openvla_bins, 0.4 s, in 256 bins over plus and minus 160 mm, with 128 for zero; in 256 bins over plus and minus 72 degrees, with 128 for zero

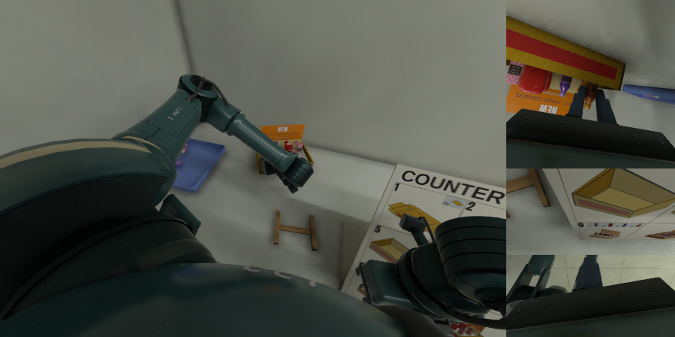R 211 233 292, 0 73 69, 99 11 -12, 0. L 59 -42 620, -26 -25 93, -95 24 -20, 21. Base. Head 42 44. Camera 461, 0 -72 -69

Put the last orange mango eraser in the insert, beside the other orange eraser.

128 128 128 128 128 128 1 128 134 131 132 128 128 82 128 128 128 128 128
